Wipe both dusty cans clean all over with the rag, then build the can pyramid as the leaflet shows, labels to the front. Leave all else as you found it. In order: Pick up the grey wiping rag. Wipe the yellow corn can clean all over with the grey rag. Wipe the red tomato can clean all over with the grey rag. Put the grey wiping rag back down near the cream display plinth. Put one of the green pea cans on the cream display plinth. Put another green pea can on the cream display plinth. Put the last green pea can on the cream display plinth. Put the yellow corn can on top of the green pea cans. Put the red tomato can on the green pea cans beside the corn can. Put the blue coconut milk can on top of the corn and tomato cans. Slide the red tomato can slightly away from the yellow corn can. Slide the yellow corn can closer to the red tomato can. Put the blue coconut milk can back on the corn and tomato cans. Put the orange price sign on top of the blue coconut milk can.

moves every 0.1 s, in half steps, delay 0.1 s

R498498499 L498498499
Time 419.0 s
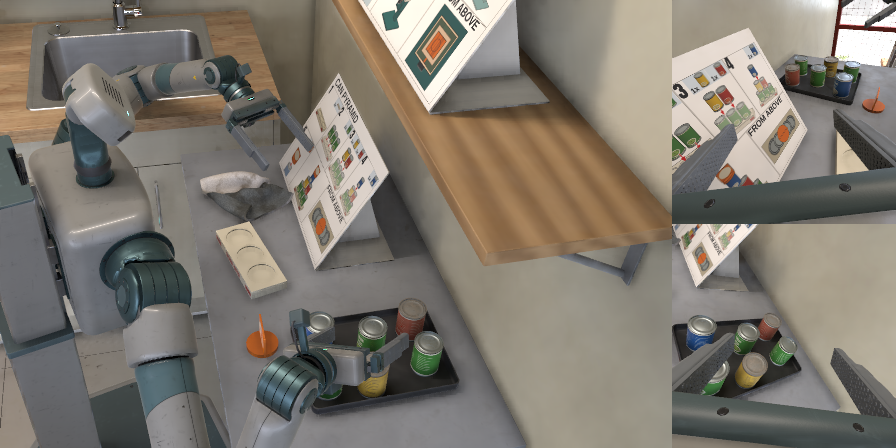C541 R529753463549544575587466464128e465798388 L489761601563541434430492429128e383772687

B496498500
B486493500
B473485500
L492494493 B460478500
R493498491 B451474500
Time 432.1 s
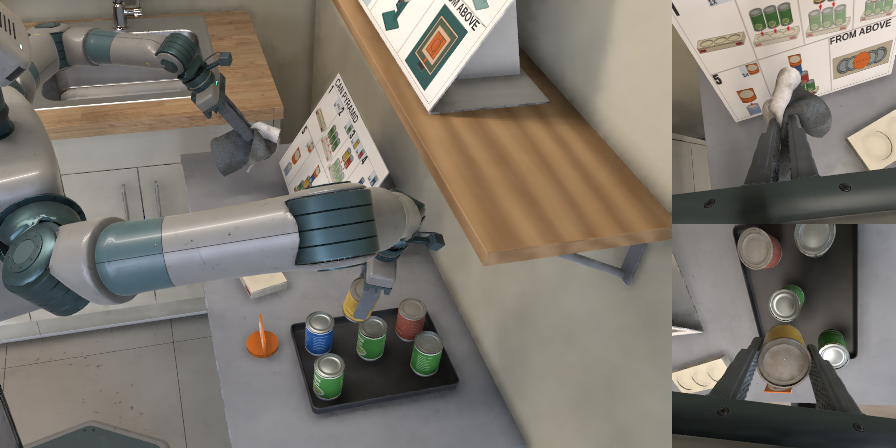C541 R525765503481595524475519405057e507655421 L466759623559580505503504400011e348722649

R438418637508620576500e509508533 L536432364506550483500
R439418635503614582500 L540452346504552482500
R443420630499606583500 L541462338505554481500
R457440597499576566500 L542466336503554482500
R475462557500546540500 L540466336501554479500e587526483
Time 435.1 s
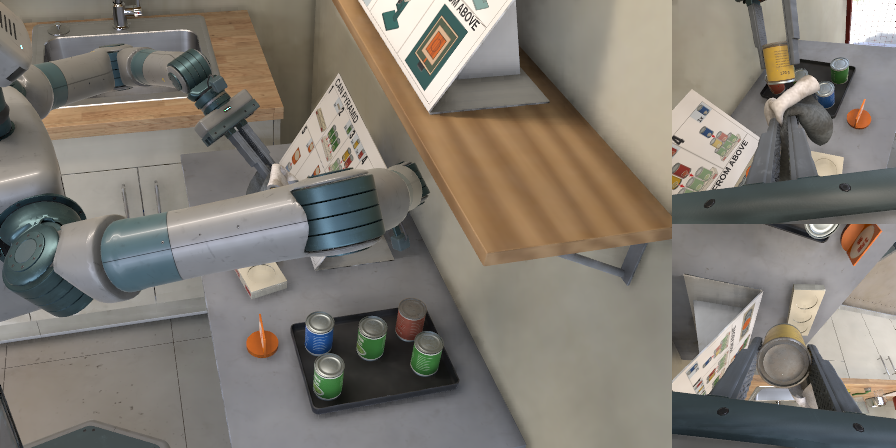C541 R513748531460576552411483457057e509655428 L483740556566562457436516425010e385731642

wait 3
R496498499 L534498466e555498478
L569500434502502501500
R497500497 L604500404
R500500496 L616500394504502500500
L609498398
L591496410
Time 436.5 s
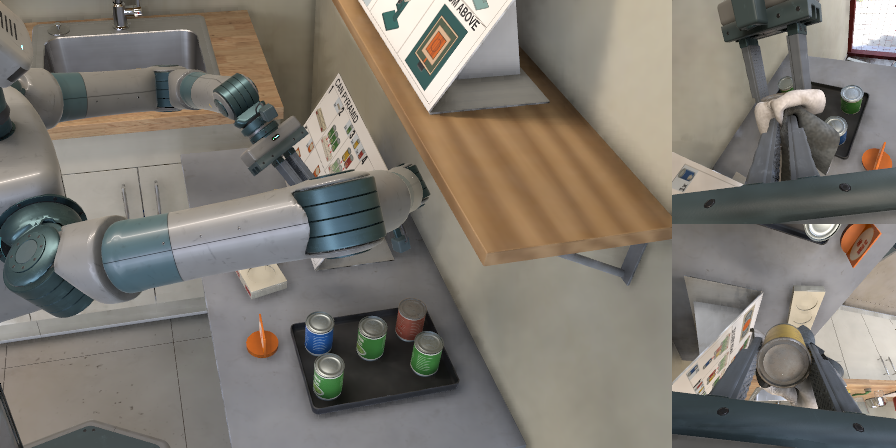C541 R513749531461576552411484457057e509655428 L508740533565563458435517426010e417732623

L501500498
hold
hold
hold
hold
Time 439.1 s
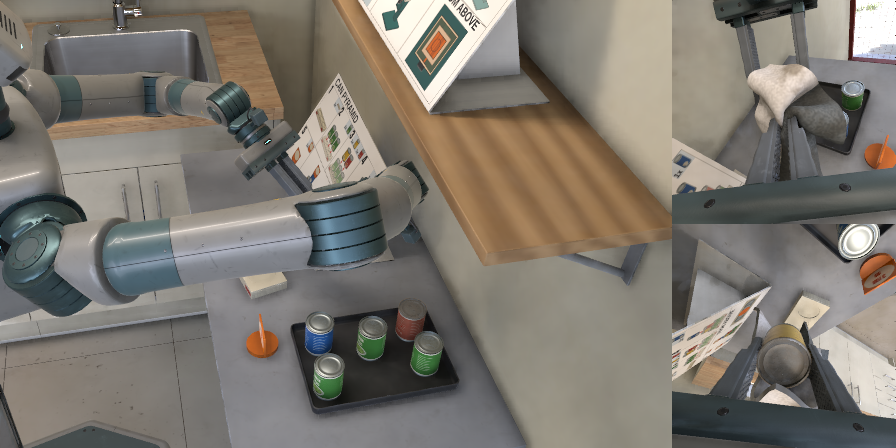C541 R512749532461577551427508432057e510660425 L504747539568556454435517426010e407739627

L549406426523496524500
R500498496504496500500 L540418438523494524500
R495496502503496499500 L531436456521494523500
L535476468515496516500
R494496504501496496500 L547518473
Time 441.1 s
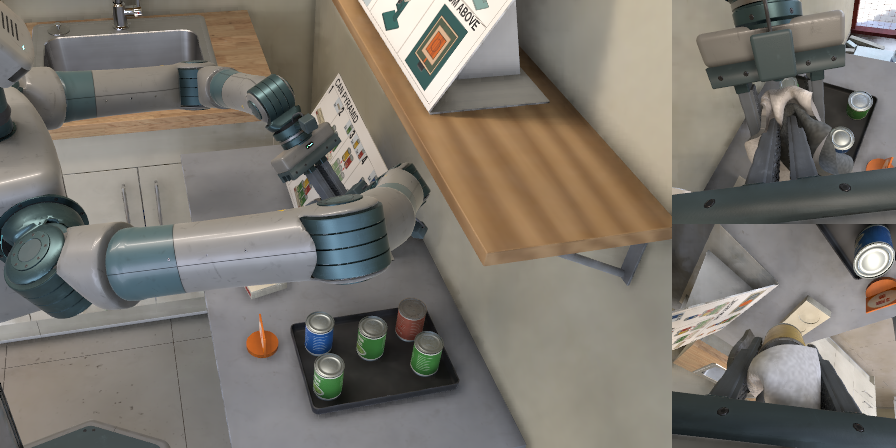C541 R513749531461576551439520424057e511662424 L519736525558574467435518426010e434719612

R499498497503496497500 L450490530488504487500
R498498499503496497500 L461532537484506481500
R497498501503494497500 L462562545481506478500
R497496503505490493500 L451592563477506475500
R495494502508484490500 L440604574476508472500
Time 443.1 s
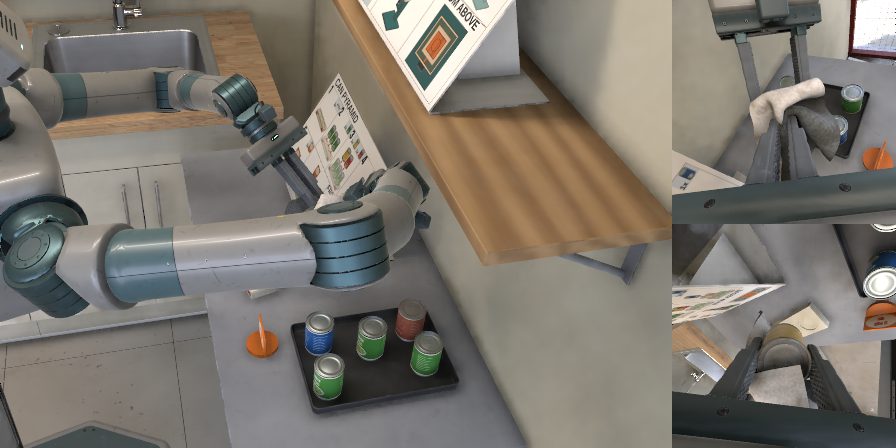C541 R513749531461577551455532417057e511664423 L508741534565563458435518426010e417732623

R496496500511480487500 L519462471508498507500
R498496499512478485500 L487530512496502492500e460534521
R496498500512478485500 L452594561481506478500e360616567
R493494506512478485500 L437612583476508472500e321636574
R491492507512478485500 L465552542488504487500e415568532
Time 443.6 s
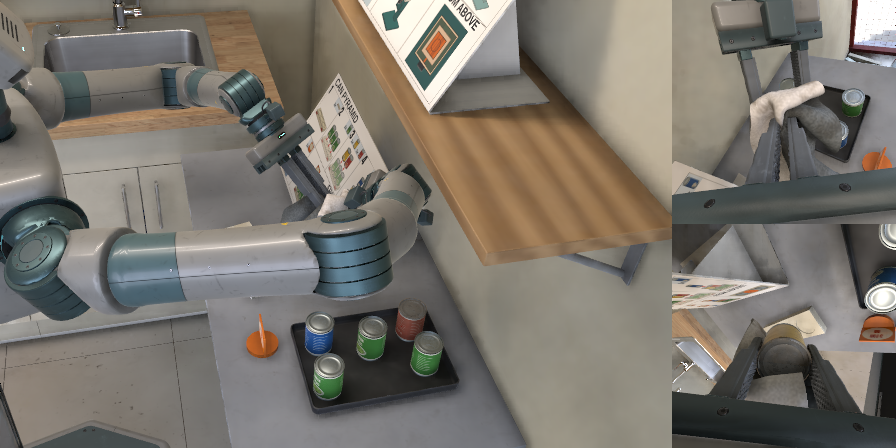C541 R514749530461576551468541414057e512666422 L508742534566562457435518426010e411737626

R493494502512476485500 L509474482504498506500e544470480
R500496496517472483500 L548406428519494522500
R503498493518470481500e504512501 L560392414526494527500
R501496496516476485500e503508503 L525456460513498511500
R496496500511480487500 L478538524493502489500
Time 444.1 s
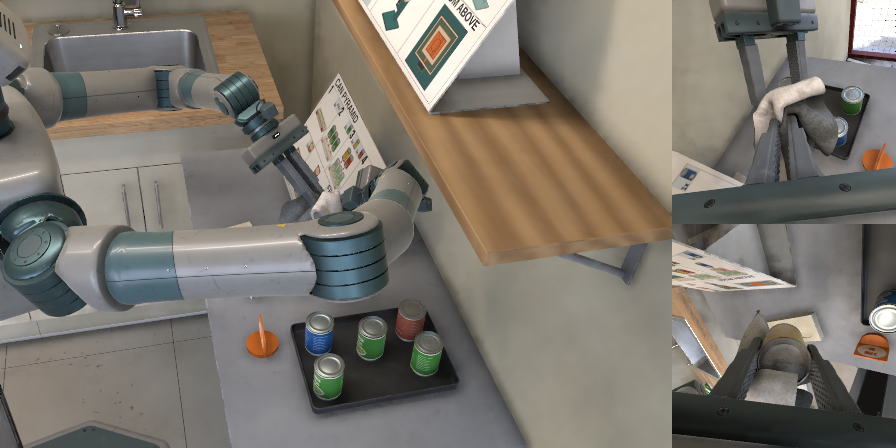C541 R514749531461576551489551415057e512668421 L511736530563567461435517426010e425724619

R489494507521462474500e502502507 L441600572477506475500
R488492510535430453500e502502507 L428614589473508471500
R492492505550404435500e502500507 L450574558
R497492497558388425500e503506503 L482530519496502494500
R503496493562384425500e503508503 L498506495501500498500
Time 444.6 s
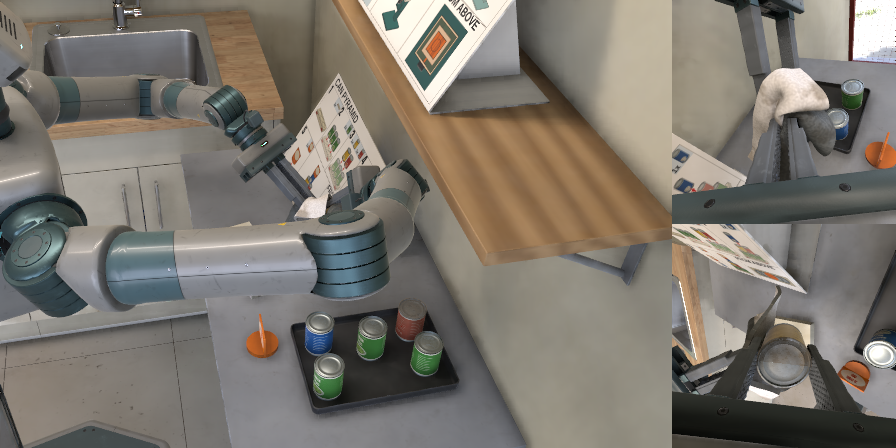C541 R512748532461577551535563431057e512667421 L502750541569553452435517426010e400744629

R503498493563382423500e504508506 L497512501499500497500
R499498497561382422500e504506508 L492518510
R494496504562382421500e502504505 L489510511
R492496505555392427500e502502507 L503482493504500501500
R495496502546410440500e502504507 L524448464511498511500
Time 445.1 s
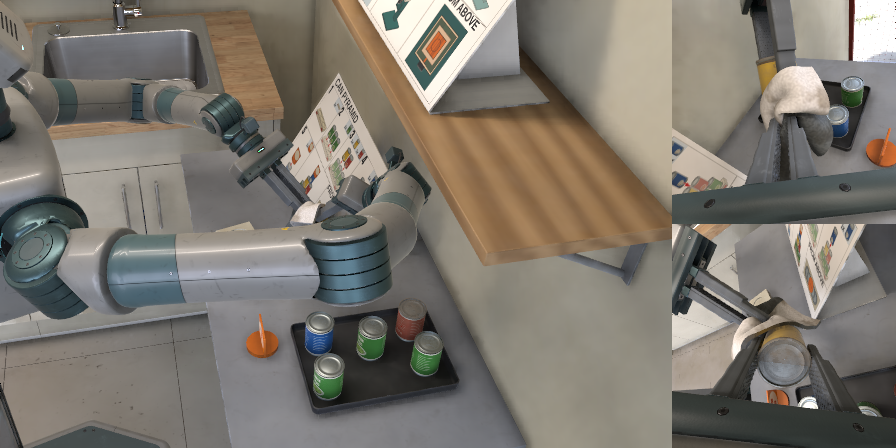C541 R513748531461576551591541509057e512668421 L502752541570552451435517426010e398745629

R499498497528448466500 L548408435521496523500
R500498496506490496500 L566374409529492532500
R497496497493518514500 L551398425
R494494500487526519500 L512470474508498507500
R492494504495514509500 L467554532488504487500
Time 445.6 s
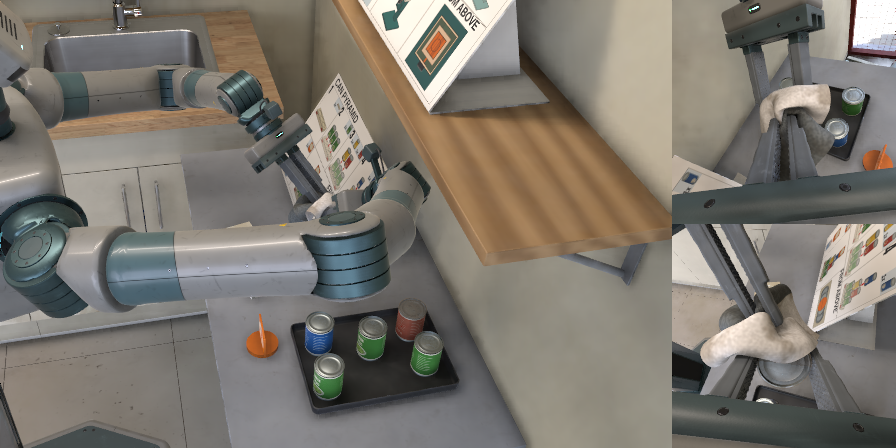C541 R514749531460576551591525534057e512666422 L512735530563568461435518426010e425725619

R490494509505490491500 L436606574474508471500e328638572
R492492510517468478500 L446590565481506478500
R496492505522456470500e506518500 L487516512497500497500
R499494497523456472500e504514500 L531438452515496516500
R501496492521464478500 L560390414526494529500
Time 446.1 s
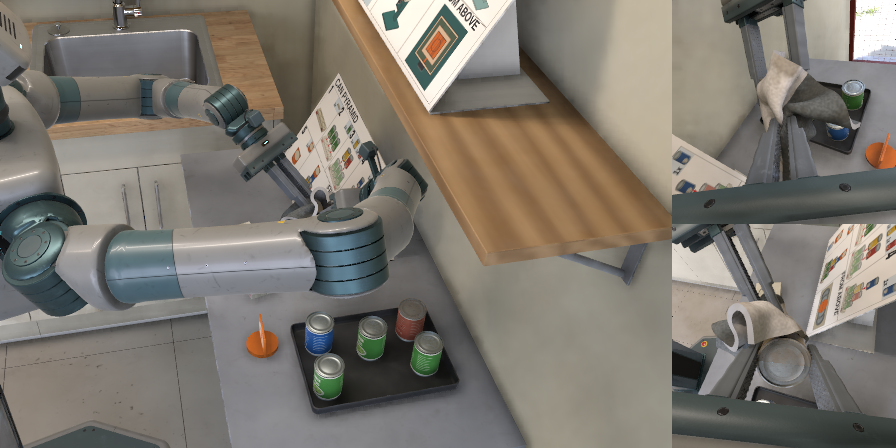C541 R512748532461577551588515545057e512667421 L505746538568557454435517426010e411737626

R500498494517470483500e503508503 L545414431
R496496499514474484500 L506486485505500504500
R492494504513476483500e502500507 L463562542487504484500
R490494509511478483500 L434610584474506471500
R490492509512478485500 L447588568
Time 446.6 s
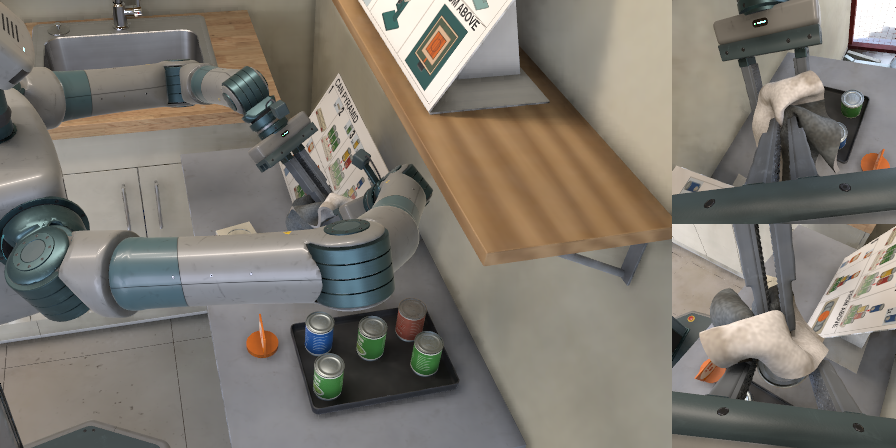C541 R513749530460576551578498563057e512668421 L509739532565564459435518426010e414734624

R495494502512478485500e502504505 L488516510497500497500
R500494496511482489500 L520460463509498510500
R503496493508488495500 L530450454512498513500
hold
L504488489
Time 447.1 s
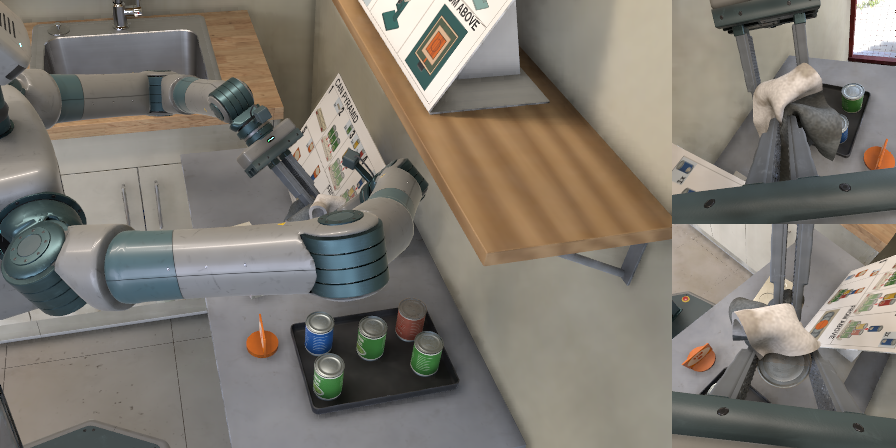C541 R513749531461576551569488571057e512668421 L508742534566562457435517426010e416734623

hold
hold
hold
hold
hold
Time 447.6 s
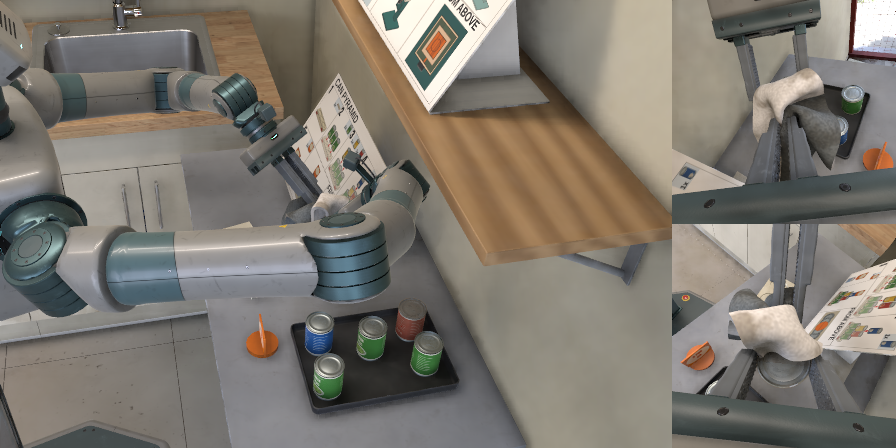C541 R513748531460576551568487572057e512668421 L508741534566562458435518426010e416733623

hold
hold
hold
hold
hold
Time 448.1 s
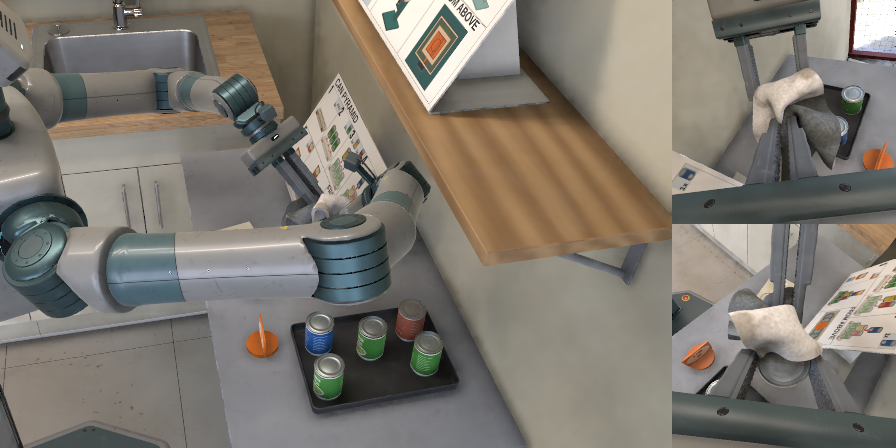C541 R513749531460576551568487572057e512668421 L508741534566563458435518426010e416733623

hold
hold
L511474483506498507500
L521448467512498513500
R496496500500500500500 L529436457518496520500
L528446459519496522500
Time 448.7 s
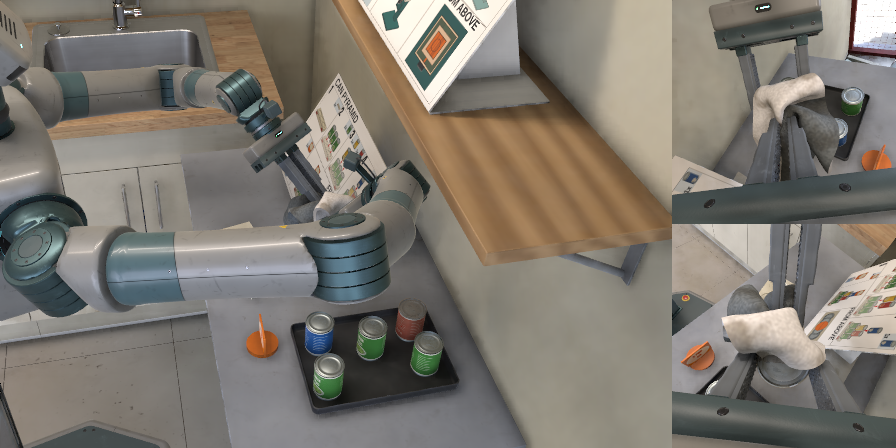C541 R513748531460576551568487572057e512668421 L511735530563568461435518426010e425726619

R496498499503498499500 L539486465515496516500
R496496500 L550526470
R495496502503496497500 L555550472
R497496503501496496500 L552554475
R497494501501496496500 L523526489
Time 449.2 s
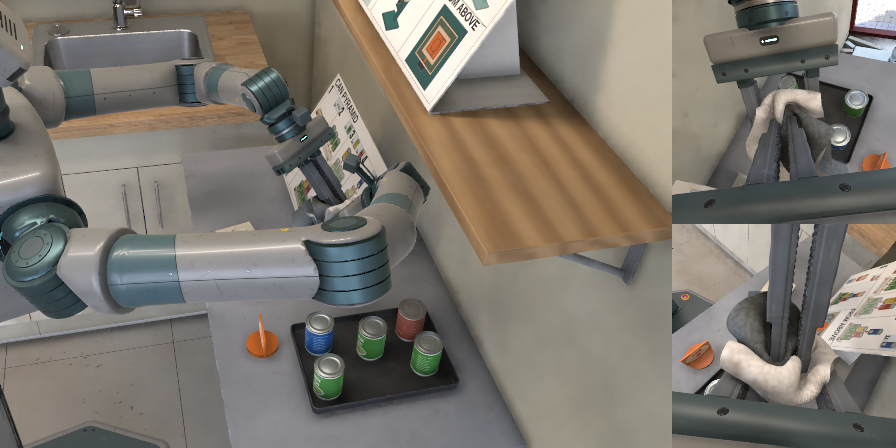C541 R513749531460576551567485573057e512669421 L520738524558575467435517426010e435721609

R496494500501496496500 L488494508
L461468524
R496492500501496496500e500496506 L453460529
R498494499e500500504 L472480517
R501496498503496497500e500500504 L505508498
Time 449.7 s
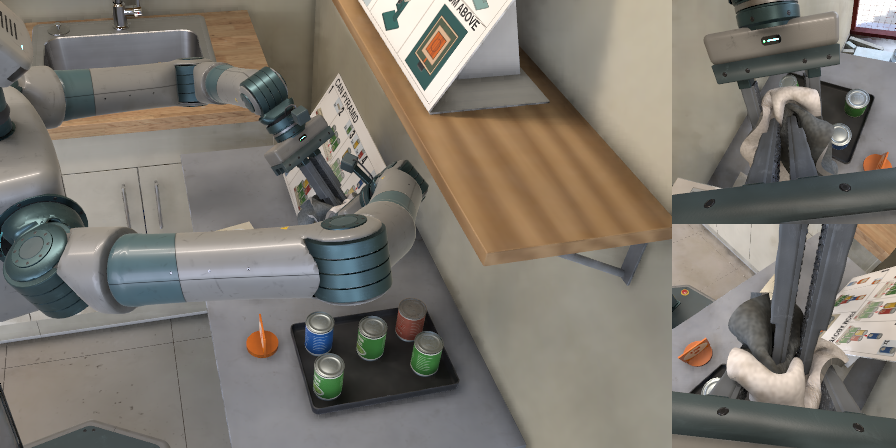C541 R512749532461577551564483575057e512668421 L516734527559574467435518426010e433719612

Re501504503 L534534478
R501496498503496499500 L543542471
R499494497503496499500 L518522485
R496492500503496497500 L485490507
R493492502503496497500 L451456522
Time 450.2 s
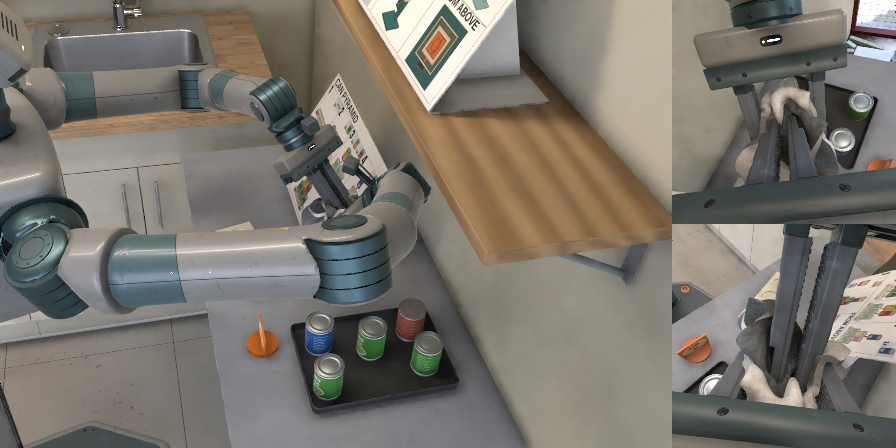C541 R513749531460576551562481576057e512668421 L521739523558574467435518426010e435721609

R496492500501496496500 L434440529
R498496499501496496500 L440460529494502493500
L455494530488504487500
R498498499503496497500 L463536535484506481500e416576560
R497498501504494495500 L461566547481506478500
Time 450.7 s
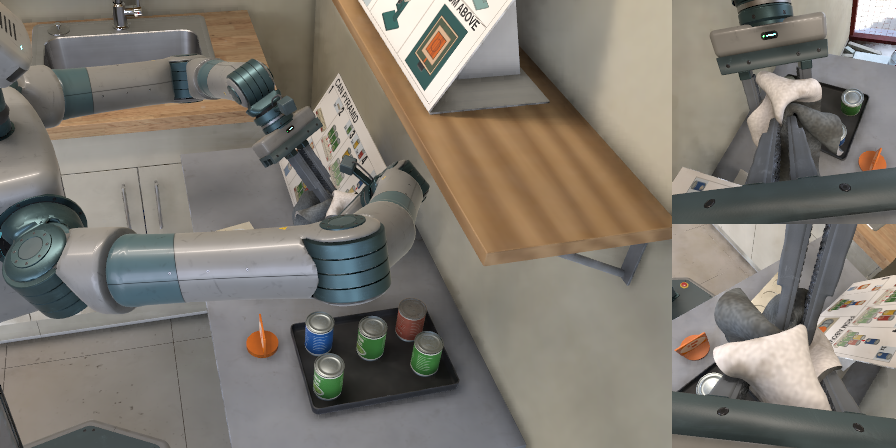C541 R513749531461576551560479577057e512668421 L512734529562569463435518426010e427723617

R495496502507488492500e502500507 L448594566477506475500
R495494502509482488500 L442604570476506474500
R493494502511480487500 L471548532490504488500
R494494500512478485500e502502507 L510472480506500507500
R496494499512478485500 L547404432519496522500
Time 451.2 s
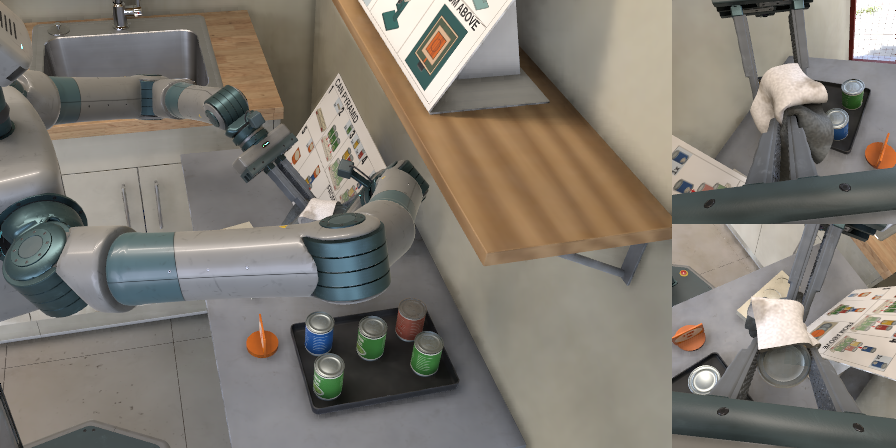C541 R513748532461577551550471582057e512668421 L505746538568557454435517426010e408740627

R500498494514476486500 L559388417526494529500
R500498496513476488500e503504510 L528446455514496514500
R494496500512476485500 L488522510496502492500
R492494504512478485500 L448590564479504475500
R488492508511478483500e502502507 L434608584474506471500
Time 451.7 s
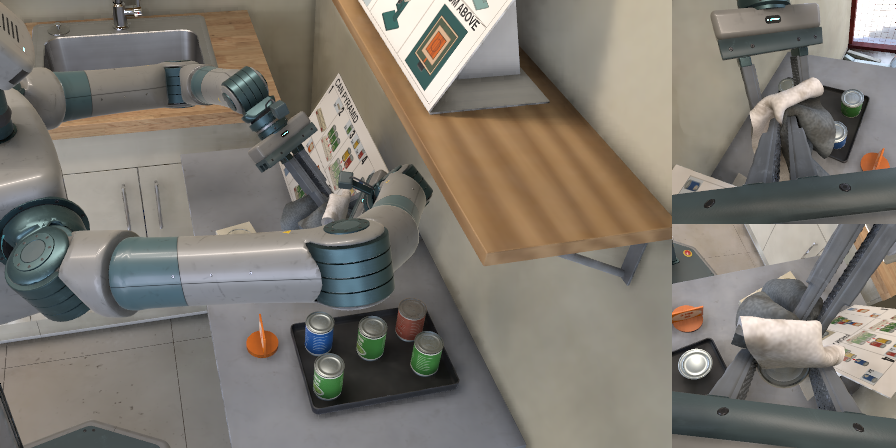C541 R514749531460576552534460585057e512668421 L509739532565564459435518426010e418732622

R491492507512478485500e502502505 L465552542489504485500
R496494500512476485500e502502505 L512474479506500507500
R500496494515472482500 L551406427521496523500
R503498493518468481500e502506505 L560390414526494529500
R500498496514474484500 L524456460511498511500
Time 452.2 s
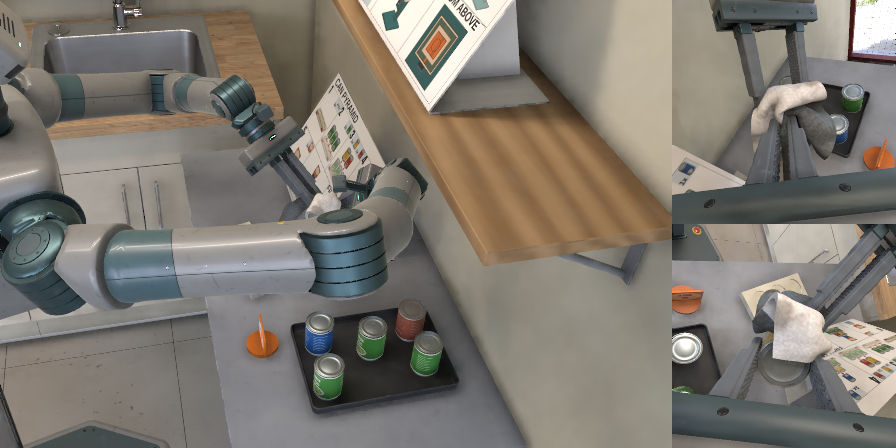C541 R513749531461577551514450585057e512668421 L510738532564565459435517426010e421729621

L476538523492502488500e441550527
L442596570477506475500e346626569
L425608592474506471500e309632576
L402556596488504487500e337556576
L383496595505498504500e380472577
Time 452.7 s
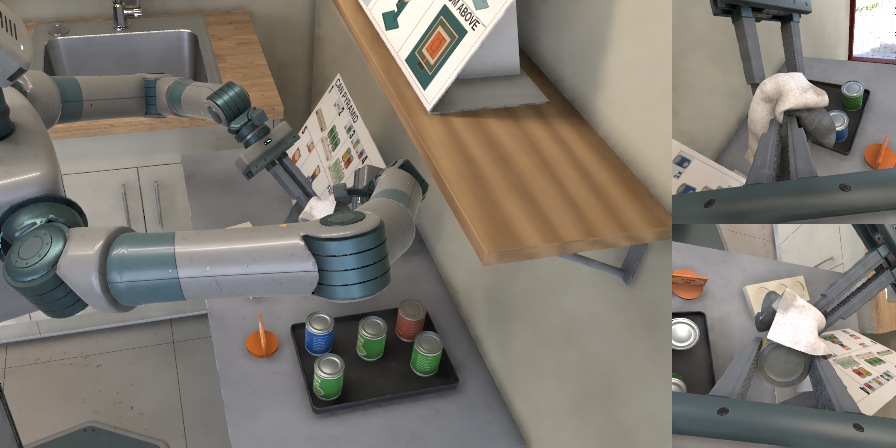C541 R512748532461577551505447585057e512667422 L502749542569556453435517426010e401742629

R501498492 L398462573512498513500
R500498494502500501500 L433466543
hold
L489492507503500503500
hold
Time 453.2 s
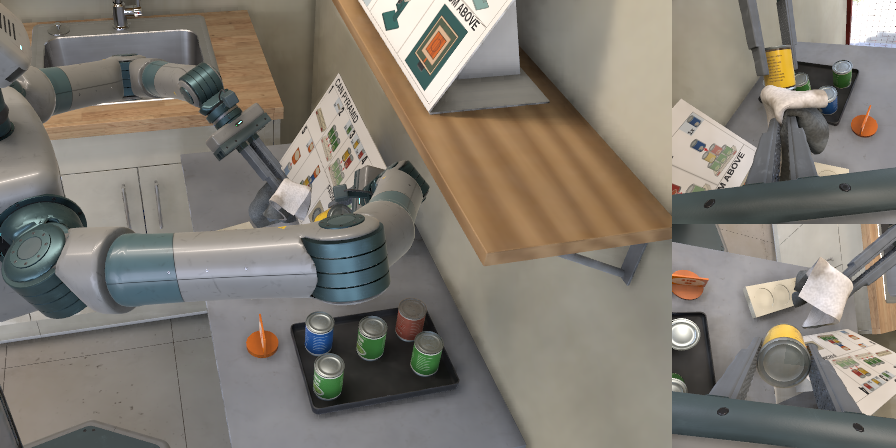C541 R513748531461576551506446584057e512668421 L489744551566562457435517426010e392734638

hold
hold
hold
hold
R496496499 L496498499
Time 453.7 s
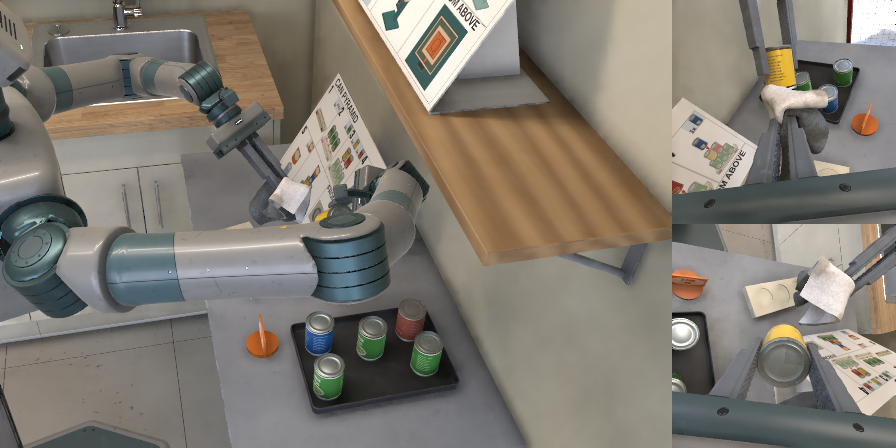C541 R513748531461576551505446584057e512668421 L489744551566562458435518426010e392734638

L496496499
hold
hold
hold
L496498499
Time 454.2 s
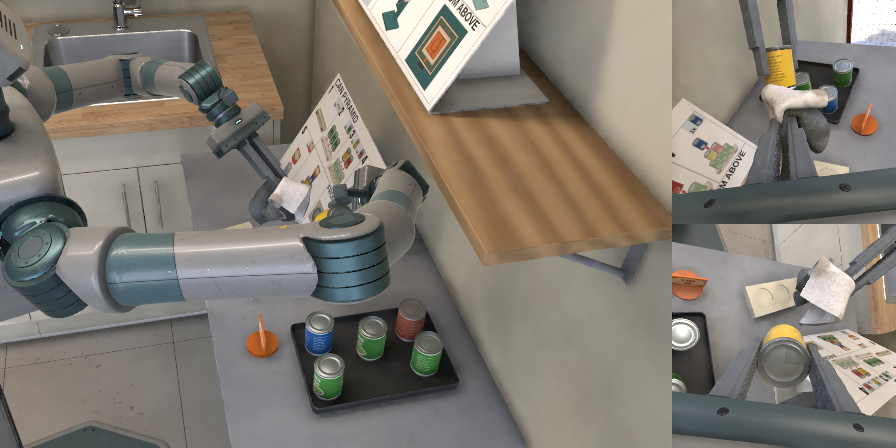C541 R513748531461576551505446584057e512668421 L489744551566562458435518426010e392734638

hold
hold
hold
hold
hold
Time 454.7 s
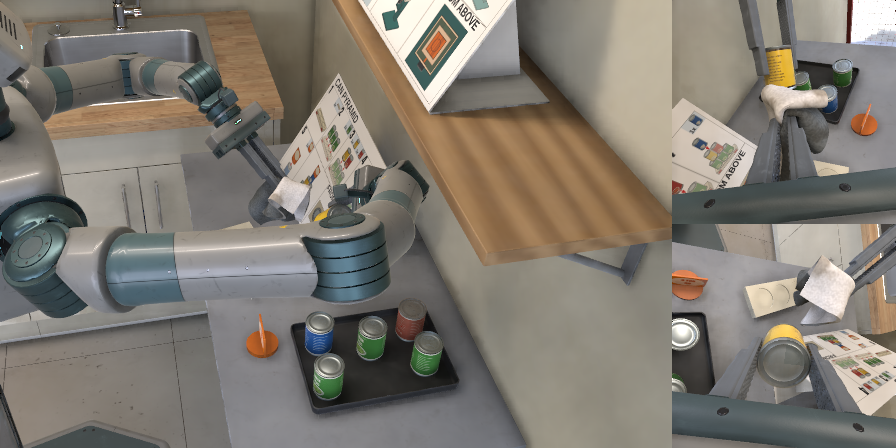C541 R513748531461576551505446584057e512668421 L489744551566562458435518426010e392734638

hold
hold
hold
hold
hold
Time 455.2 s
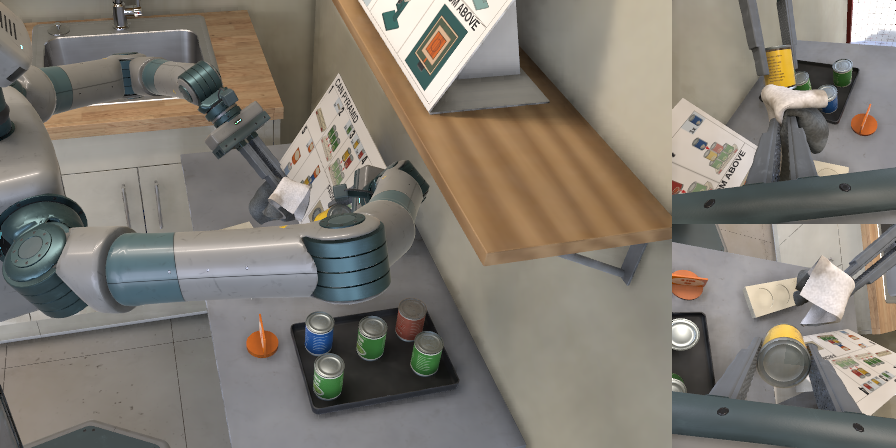C541 R513748531461576551505446584057e512668421 L489744551566562458435518426010e392734638

hold
hold
hold
hold
hold
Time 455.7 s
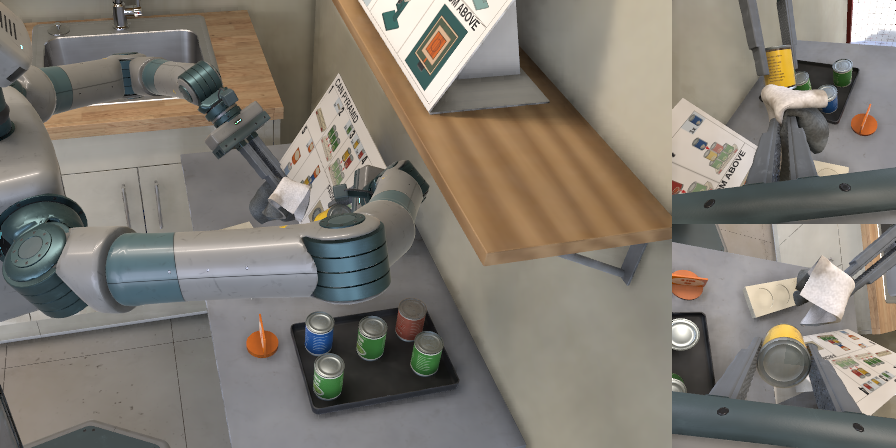C541 R513748531461576551505446584057e512668421 L489744551566562458435518426010e392734638

R494524500473532509500 L475484516
R489548500447564516500 L454474532499500502500
R487562501433584520500e487428593 L451472535
R487558501437584515500e497468578
R487552500445578511500e510516548
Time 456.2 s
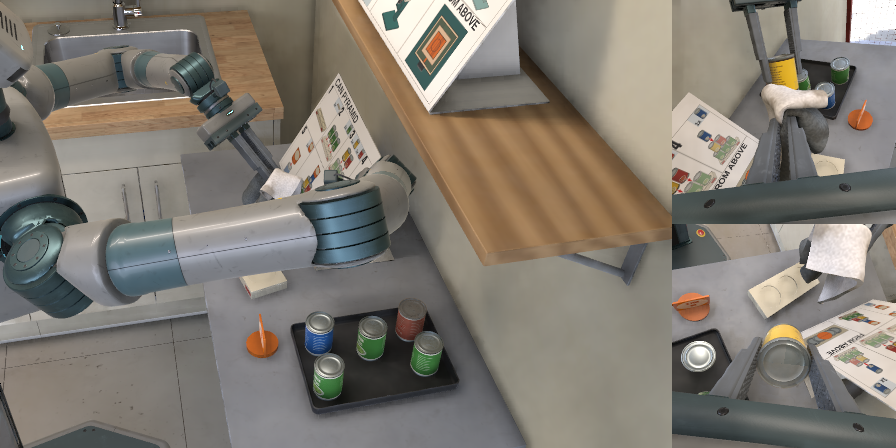C541 R511756532470586540540474588057e510658432 L483741555566562458436517426010e386731641

R491548495452576508500e519546530 L496496500
R496538494464562506500e518548520
Re512534513
hold
hold
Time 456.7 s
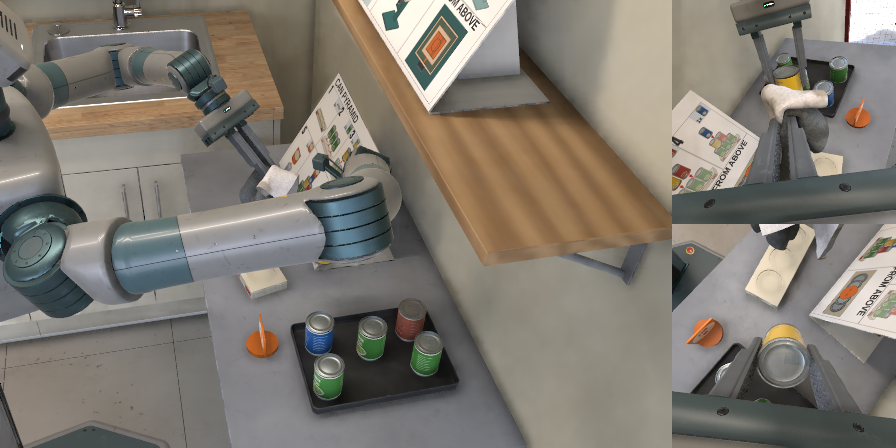C541 R510764531479593529570494571057e513664436 L483740555565563458435517426010e385730642

hold
hold
hold
hold
hold
hold
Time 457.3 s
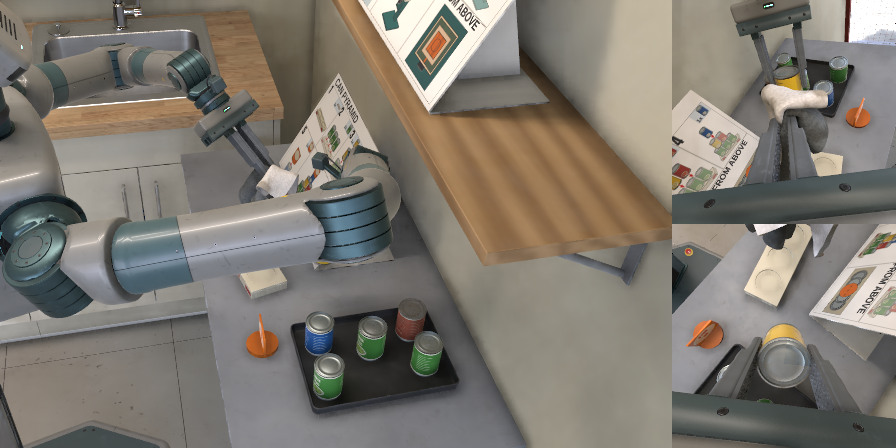C541 R510764531479593528571495570057e513664436 L483740556565563458435517426010e385730642

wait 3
E488489
E463463
E428429
E396397
E375377
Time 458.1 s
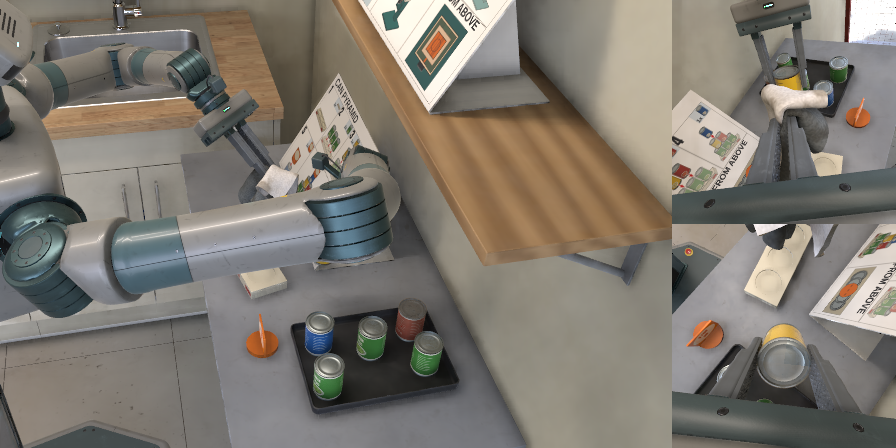C541 R510764531479593528571495570057e513664436 L483740556565563458435517426010e385730642

E372373
E386387
E416417
hold
hold
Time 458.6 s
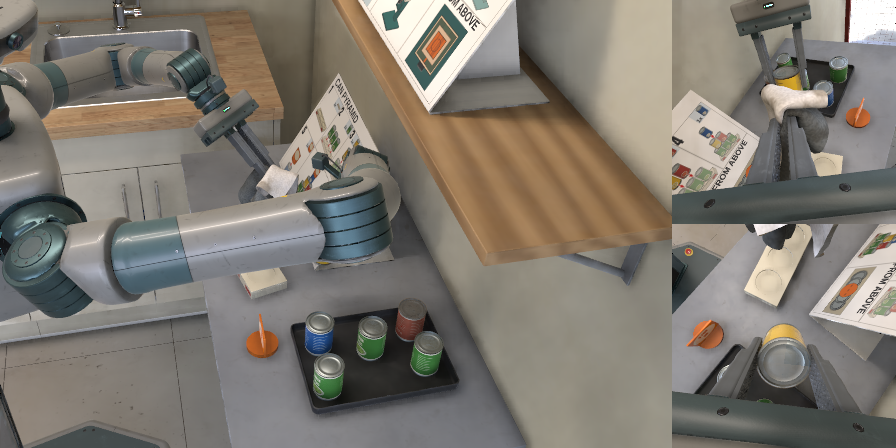C541 R510764531479593528571495570057e513664436 L483740556565563458435517426010e385730642

hold
hold
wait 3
E507507
E529528
E561561
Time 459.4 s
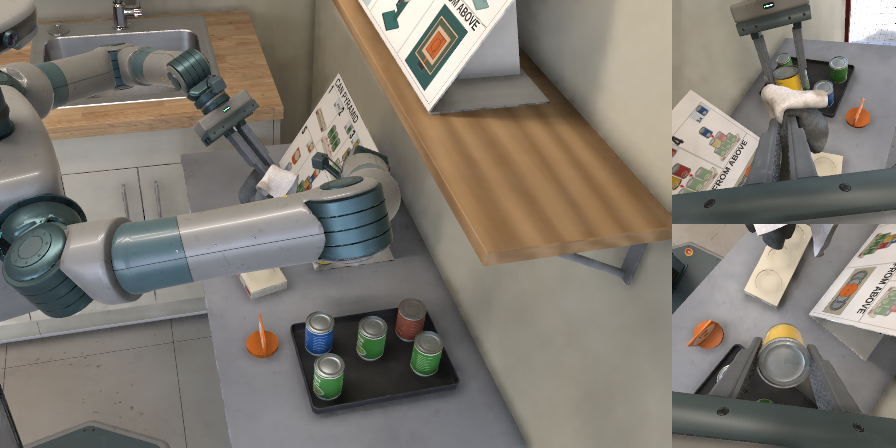C541 R510764531479593528571495570057e513664436 L483740556565563458435517426010e385730642

E595594
E620619
E629627
E620619
E594593
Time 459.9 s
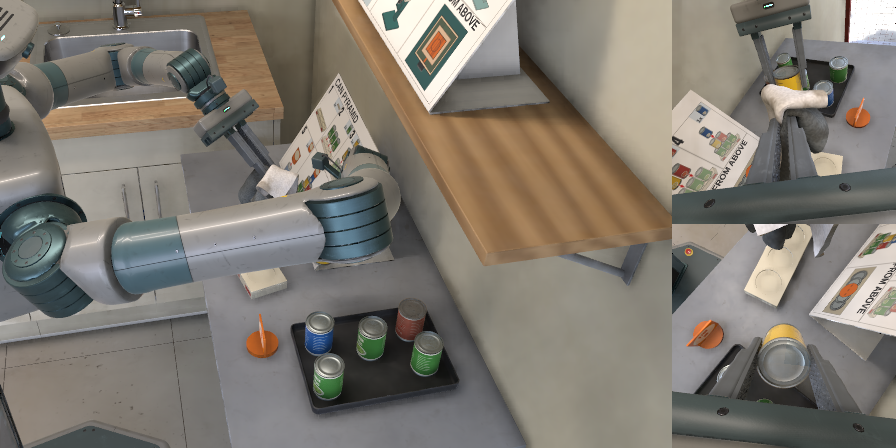C541 R510764531479593528571495570057e513664436 L483740556565563458435517426010e385730642

E558557
hold
hold
hold
hold
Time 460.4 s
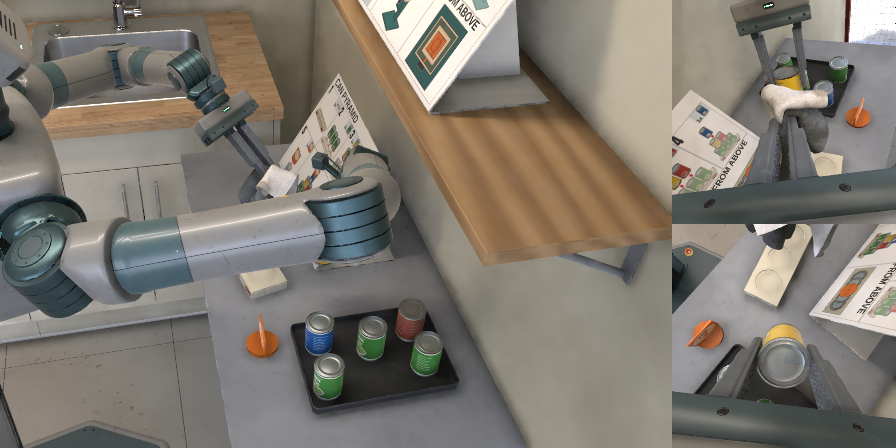C541 R510764531479593528571495570057e513664436 L483740556565563458435517426010e385730642

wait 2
R502496454494512500500
R506496408487524500500
R511496367483534500500e480468411
R514496349480538501500e476472399
R514496343478538501500e472476398
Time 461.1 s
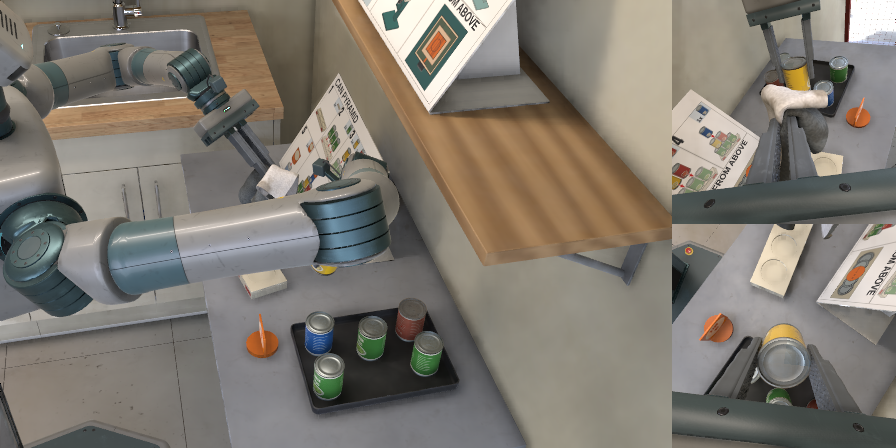C541 R512764519482595525579498562057e510660424 L483740556565563457435517426010e385730642

R514496341478540501500
R514496341479540499500
R514496343480540497500
R513496340480540497500
R514496341481542495500
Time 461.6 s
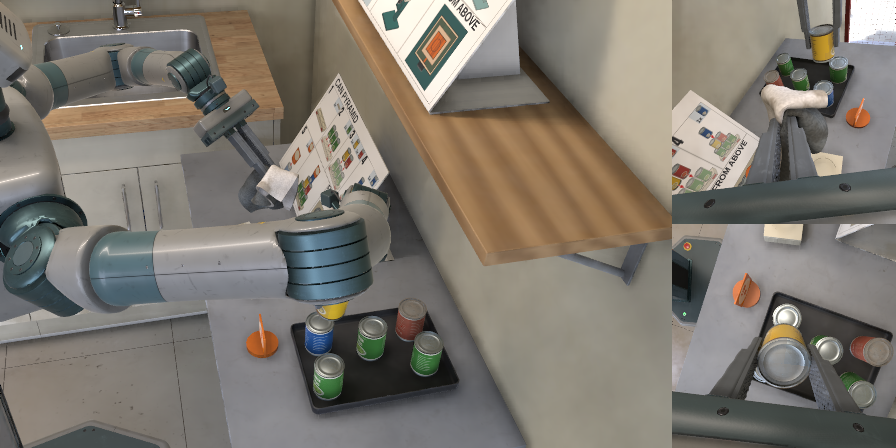C541 R515763488488598517592504539057e502655403 L483740556565563457435517426010e385730642

R515496341481542495500e449500396
R514496341481542495500e446508394
R514496341481542493500e441516395
R514496343481542493500e437524393
R513496345484542492500e432530396
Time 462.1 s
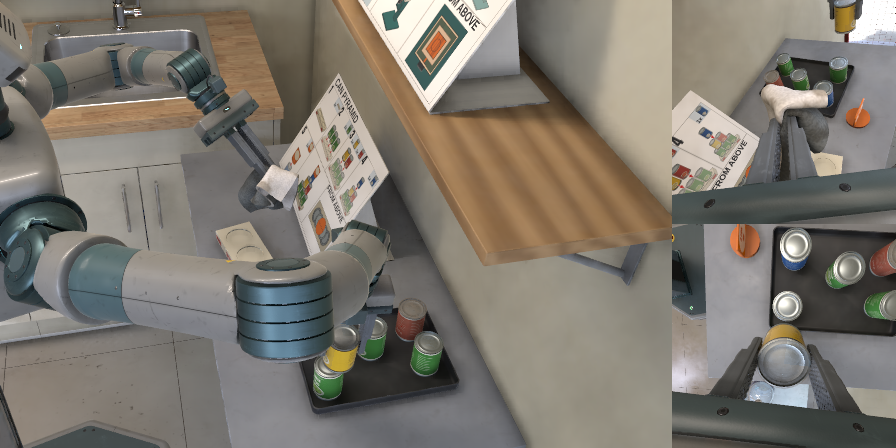C541 R518763458495600508599504511057e490657380 L483740555565563457435517426010e385730642

R511494355486538493500e435536405
R508496394489528494500e454530436
R504496437e476518468
Re494502493
hold
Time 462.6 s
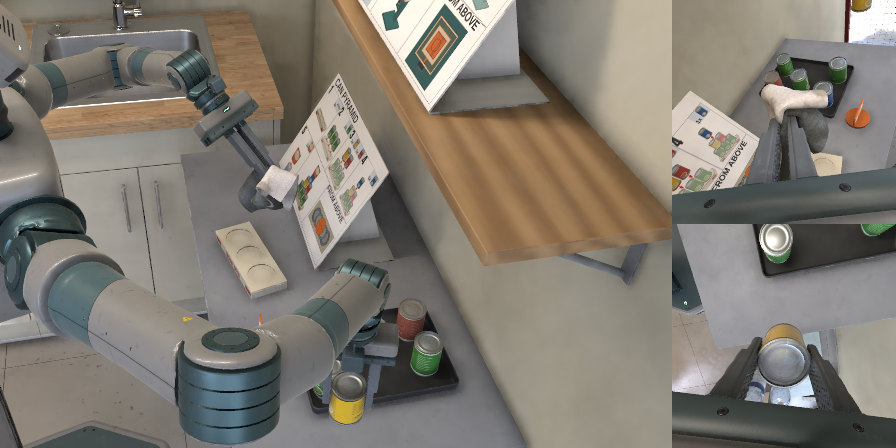C541 R520763436500600502600500491057e481663367 L483740555565563458435517426010e385730642

hold
R498496499498500499500
R496496499
hold
hold
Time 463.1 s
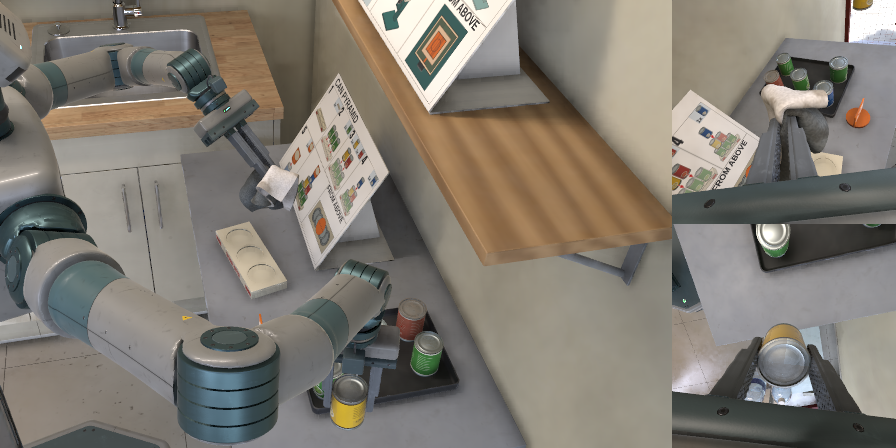C541 R521763435500600500600500490057e481662367 L483740555565563458435517426010e385730641

hold
hold
hold
hold
hold
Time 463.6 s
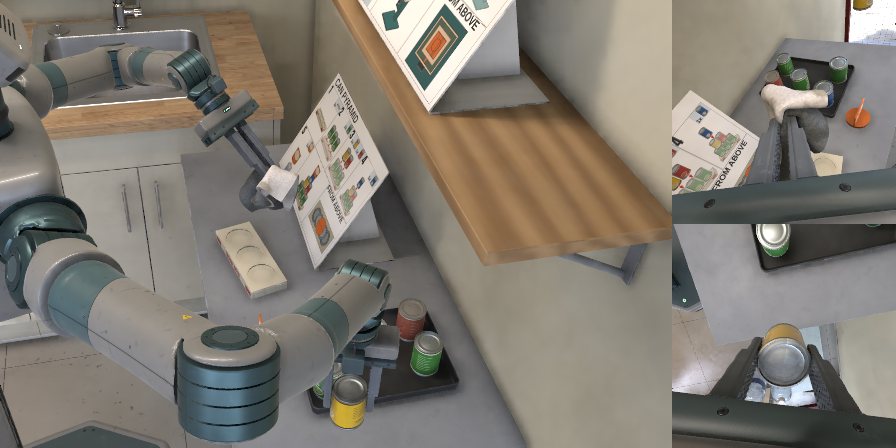C541 R521763435500600500600500490057e481662367 L483740555565563458435517426010e385730641

R495496496500502500500
R493496491
R490498486500504500500e491518484
R486498480500504500500
R484500475500506500500
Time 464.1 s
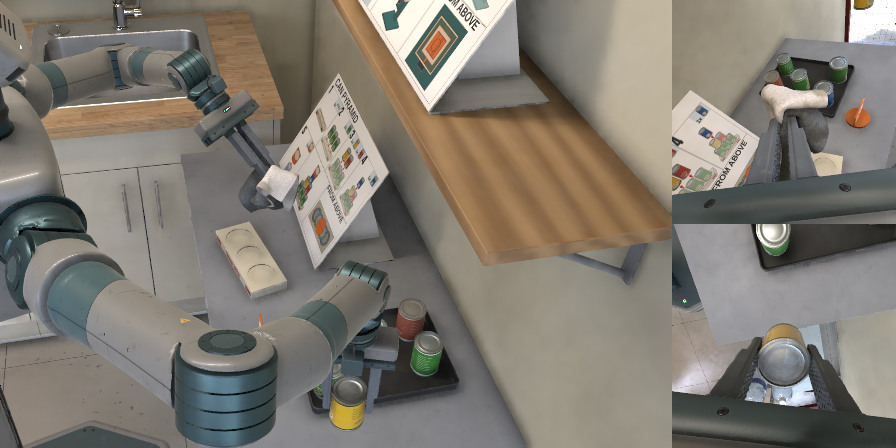C541 R520763434500600500599500489057e479664365 L483740555565563458435517426010e385731642

R481502471500508500500
R477504470500508500500e477538466
R474506471498508499500e477548464
R472508472498508499500
R471510474498508499500
